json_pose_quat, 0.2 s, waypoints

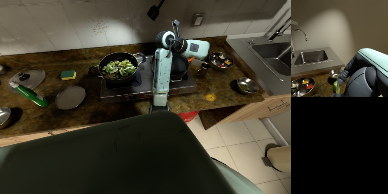R 470 515 1123, 58 37 -72, 73 -63 26, 10, tips 19 35 149, 21 74 150, 8 53 82, -14 49 73. Base. Head 76 58. Camera 47 66 1526, 13 52 -85, 97 -24 0
{"arm": {"position": [0.470, 0.515, 1.123], "rotation": [0.034, -0.824, -0.426, -0.373], "gripper": 0.010, "thumb": [0.019, 0.035, 0.149], "index": [0.021, 0.074, 0.150], "middle": [0.008, 0.053, 0.082], "ring": [-0.014, 0.049, 0.073]}, "base": [0.000, 0.000, 0.000], "head": [1.328, 1.012]}

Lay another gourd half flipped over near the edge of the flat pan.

{"arm": {"position": [0.459, 0.557, 1.103], "rotation": [0.044, -0.831, -0.360, -0.422], "gripper": 0.000, "thumb": [0.020, 0.040, 0.147], "index": [0.022, 0.069, 0.149], "middle": [0.008, 0.053, 0.083]}}
